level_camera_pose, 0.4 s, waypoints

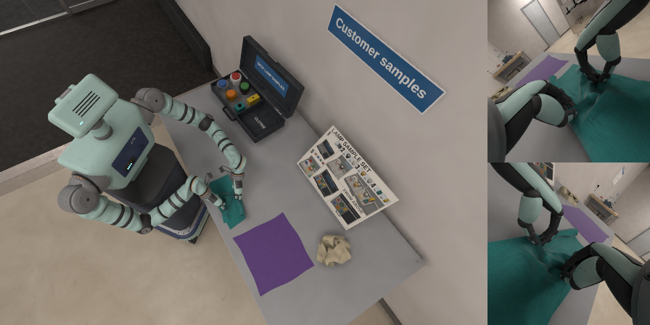R -134 1194 347, 17 98 10, 70 -5 -71, 1, tips 14 37 102, 18 49 104, 3 52 104. L -63 1194 388, -18 98 -10, -28 5 96, 0, tips 14 -37 101, 18 -49 104, 3 -51 104. Base. Camera 1207, -1 90 44, 100 2 0
R466799337517598510570495429001t500500500i500500500m500500500 L484799347482598490472505596000t500500500i500500500m500500500 B500500500

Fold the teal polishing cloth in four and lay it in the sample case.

R466796337517598511570496429000t501507497i499492497m500496499 L485796347481598491473504596000t500493497i500506498m500504499
